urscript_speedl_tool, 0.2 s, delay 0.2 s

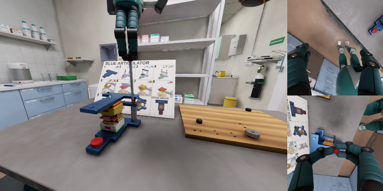R -32 -24 249, 0 100 -3, 1 -3 -100, 2, tips 0 -10 129, 12 8 130, -12 9 131. L -326 -24 79, 0 100 0, 91 0 41, 126, tips 0 75 145, 12 -74 147, -12 -74 147. Base. Head -24 14. Camera 208, 0 25 97, 100 0 0

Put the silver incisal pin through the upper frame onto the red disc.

speedl(in_tool([-0.162, 0.049, 0.004, -0.02, 0.01, 0.04]), a=5) # right
rq_move(255) # right
set_thumb([0.000, 0.000, 0.000]) # right
set_index([0.000, 0.000, 0.000]) # right
set_middle([0.000, 0.000, 0.000]) # right
speedl(in_tool([0.000, 0.000, 0.000, 0.00, 0.00, 0.00]), a=5) # left
rq_move(0) # left
set_thumb([0.000, 0.000, 0.000]) # left
set_index([0.000, 0.000, 0.000]) # left
set_middle([0.000, 0.000, 0.000]) # left
set_base([0.000, 0.000, 0.00])
set_head([0.00, 0.00])
